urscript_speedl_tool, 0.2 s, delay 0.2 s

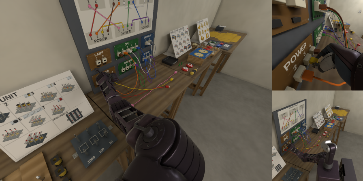R -197 512 679, -39 77 51, 76 -4 64, 5, tips 13 28 104, 13 54 105, 6 38 52, -9 36 47, -18 35 43. Base. Head -63 43. Camera 1478, 0 68 73, 100 0 0

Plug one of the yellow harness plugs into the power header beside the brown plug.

speedl(in_tool([-0.005, 0.000, 0.006, 0.01, 0.21, 0.03]), a=5)
rq_move(255)
set_thumb([0.009, -0.002, 0.004])
set_index([0.002, -0.004, -0.005])
set_middle([0.000, 0.000, 0.000])
set_ring([0.000, 0.000, 0.000])
set_little([0.000, 0.000, 0.000])
set_base([0.000, 0.000, 0.00])
set_head([0.00, 0.00])
